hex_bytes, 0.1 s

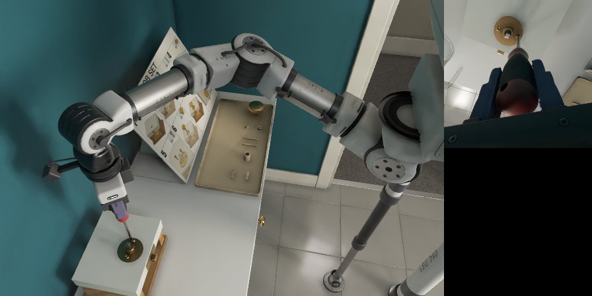R -218 638 393, -1 100 0, -41 0 91, 33. Base. Camera 926, -1 76 65, 100 1 0

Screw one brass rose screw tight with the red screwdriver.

800800800803804A8EC85800800800
